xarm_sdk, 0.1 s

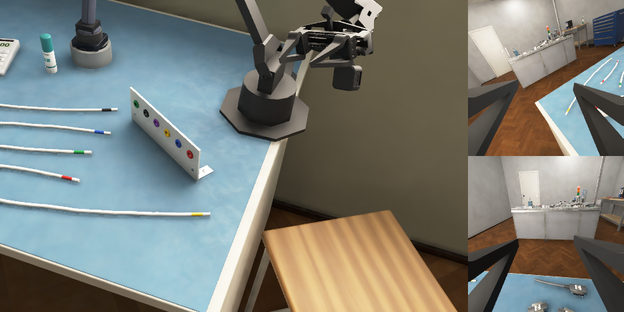R 346 -471 1017, 100 4 -7, 5 -100 3, 66. L 262 525 1011, 85 -51 -12, -51 -78 -37, 66. Camera 943 528 1407, -73 -10 -68, -23 97 10
right.set_servo_cartesian([345.8, -471.5, 1017.3, 156.5, -85.3, 26.0])
right.set_gripper_position(850)
left.set_servo_cartesian([261.7, 524.9, 1011.2, -108.2, -67.1, -103.9])
left.set_gripper_position(850)

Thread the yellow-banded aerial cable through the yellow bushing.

left.set_servo_cartesian([272.9, 515.6, 999.8, -118.2, -66.6, -96.6])
